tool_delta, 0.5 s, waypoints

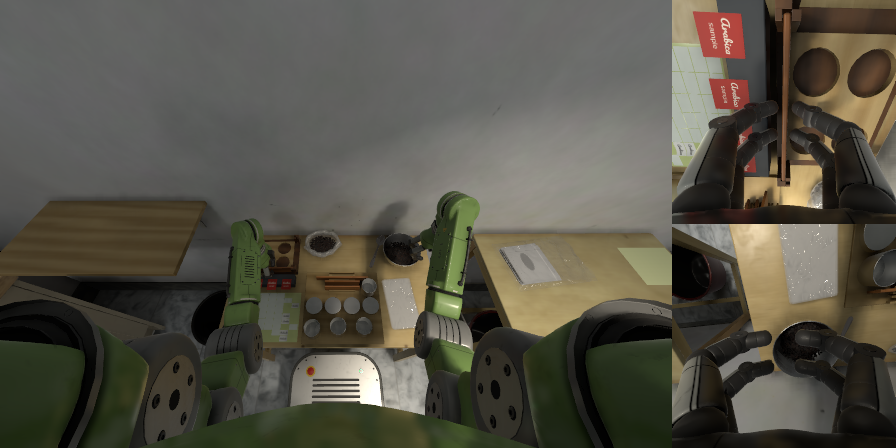R 305 692 353, 0 100 -1, -100 0 8, 22, tips 18 -19 131, 18 19 131, -18 19 131, -18 -19 131. L -264 806 355, -1 100 0, -1 0 100, 14, tips 18 16 146, 18 -14 146, -18 -15 145, -18 15 146. Base. Head 0 55. Camera 851, 0 82 57, 100 0 0

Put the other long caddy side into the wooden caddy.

R500500500500500500501i500500500m500500500r500500500 L494499471500500500504t500501500i500498502m500497502r500502501 B500500500
